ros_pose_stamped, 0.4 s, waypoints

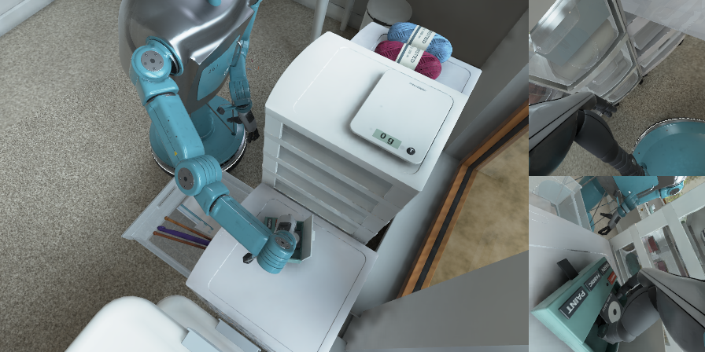R 681 -321 648, 28 14 -95, -45 89 0, 37, tips 14 11 124, 15 80 125, 6 45 62. L 265 -6 477, -46 0 -89, -89 0 46, 96, tips 15 12 123, 21 -106 124, 4 -106 125. Camera 760 -630 1627, -23 39 -89, 83 56 3
right_pose: {position: {x: 0.6806, y: -0.3210, z: 0.6479}, orientation: {x: -0.228, y: 0.961, z: 0.038, w: 0.152}}
right_gripper: {position: 0.0367}
right_thumb: {thumb_x: 0.0144, thumb_y: 0.0106, thumb_z: 0.1244}
right_index: {index_x: 0.0146, index_y: 0.0796, index_z: 0.1255}
right_middle: {middle_x: 0.0064, middle_y: 0.0449, middle_z: 0.0624}
left_pose: {position: {x: 0.2650, y: -0.0057, z: 0.4773}, orientation: {x: 0.687, y: -0.687, z: -0.168, w: 0.168}}
left_gripper: {position: 0.0960}
left_thumb: {thumb_x: 0.0152, thumb_y: 0.0119, thumb_z: 0.1231}
left_index: {index_x: 0.0212, index_y: -0.1056, index_z: 0.1243}
left_middle: {middle_x: 0.0041, middle_y: -0.1062, middle_z: 0.1253}

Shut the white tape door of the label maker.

right_pose: {position: {x: 0.6806, y: -0.3209, z: 0.6538}, orientation: {x: -0.228, y: 0.961, z: 0.038, w: 0.153}}
right_gripper: {position: 0.0362}
right_thumb: {thumb_x: 0.0154, thumb_y: 0.0116, thumb_z: 0.1244}
right_index: {index_x: 0.0146, index_y: 0.0822, index_z: 0.1255}
right_middle: {middle_x: 0.0064, middle_y: 0.0426, middle_z: 0.0712}
